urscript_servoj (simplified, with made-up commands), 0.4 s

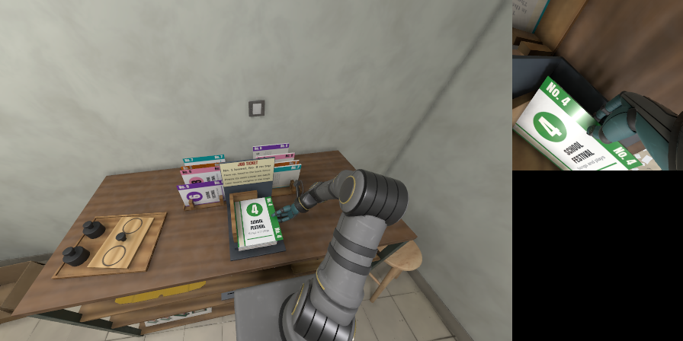R joints 42 30 18 116 33 56 45, 410 1 67, 6 97 -24, -2 -24 -97, 0, tips 12 33 104, 18 44 106, 2 45 105. Torso joints 576. Base. Camera 22 144 695, 73 -13 -67, -17 -99 0
servoj([0.7304, 0.5308, 0.3191, 2.0180, 0.5797, 0.9778, 0.7826])
rq_move(255)
set_thumb([0.012, 0.033, 0.104])
set_index([0.018, 0.044, 0.106])
set_middle([0.002, 0.045, 0.105])
set_torso([0.576])
set_base([0.000, 0.000, 0.0000])

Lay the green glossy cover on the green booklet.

servoj([0.7310, 0.5297, 0.3192, 2.0205, 0.5803, 0.9768, 0.7815])
rq_move(213)
set_thumb([0.012, 0.027, 0.104])
set_index([0.018, 0.051, 0.105])
set_middle([0.002, 0.051, 0.105])
